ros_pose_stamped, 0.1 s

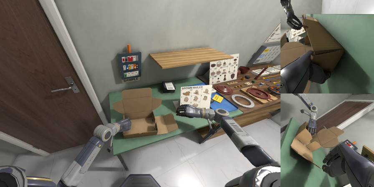R 508 -280 96, 42 52 -75, 4 81 59, 3, tips 15 35 124, 21 52 125, 4 53 125, -12 56 122, -27 57 109. L 468 114 25, 66 18 -73, -15 98 11, 5, tips 12 -37 123, 21 -58 124, 4 -57 124, -13 -56 121, -28 -59 109. Base. Head 0 43. Camera 113 -2 668, 73 0 -68, 0 -100 0
right_pose: {position: {x: 0.5080, y: -0.2795, z: 0.0958}, orientation: {x: 0.084, y: 0.930, z: 0.297, w: 0.197}}
right_gripper: {position: 0.0032}
right_thumb: {thumb_x: 0.0154, thumb_y: 0.0346, thumb_z: 0.1243}
right_index: {index_x: 0.0213, index_y: 0.0523, index_z: 0.1254}
right_middle: {middle_x: 0.0041, middle_y: 0.0535, middle_z: 0.1251}
right_ring: {ring_x: -0.0121, ring_y: 0.0558, ring_z: 0.1216}
right_little: {little_x: -0.0275, little_y: 0.0572, little_z: 0.1092}
left_pose: {position: {x: 0.4680, y: 0.1138, z: 0.0247}, orientation: {x: -0.051, y: 0.928, z: 0.078, w: 0.360}}
left_gripper: {position: 0.0052}
left_thumb: {thumb_x: 0.0120, thumb_y: -0.0372, thumb_z: 0.1231}
left_index: {index_x: 0.0212, index_y: -0.0580, index_z: 0.1235}
left_middle: {middle_x: 0.0038, middle_y: -0.0569, middle_z: 0.1245}
left_ring: {ring_x: -0.0126, ring_y: -0.0558, ring_z: 0.1212}
left_little: {little_x: -0.0277, little_y: -0.0587, little_z: 0.1092}
base: {forward: 0.0000, left: 0.0000, turn_left: 0.000}
head: {pan: -0.001, tilt: 0.749}

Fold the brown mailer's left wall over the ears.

right_pose: {position: {x: 0.5129, y: -0.2893, z: 0.0519}, orientation: {x: 0.119, y: 0.910, z: 0.349, w: 0.189}}
right_gripper: {position: 0.0000}
right_thumb: {thumb_x: 0.0154, thumb_y: 0.0396, thumb_z: 0.1243}
right_index: {index_x: 0.0213, index_y: 0.0504, index_z: 0.1253}
right_middle: {middle_x: 0.0041, middle_y: 0.0506, middle_z: 0.1253}
right_ring: {ring_x: -0.0121, ring_y: 0.0508, ring_z: 0.1216}
right_little: {little_x: -0.0275, little_y: 0.0537, little_z: 0.1092}
left_pose: {position: {x: 0.4698, y: 0.1138, z: 0.0153}, orientation: {x: -0.046, y: 0.925, z: 0.079, w: 0.370}}
left_gripper: {position: 0.0001}
left_thumb: {thumb_x: 0.0170, thumb_y: -0.0529, thumb_z: 0.1174}
left_index: {index_x: 0.0209, index_y: -0.0558, index_z: 0.1223}
left_middle: {middle_x: 0.0043, middle_y: -0.0534, middle_z: 0.1227}
left_ring: {ring_x: -0.0123, ring_y: -0.0545, ring_z: 0.1208}
left_little: {little_x: -0.0277, little_y: -0.0586, little_z: 0.1092}
base: {forward: -0.0001, left: 0.0001, turn_left: 0.000}
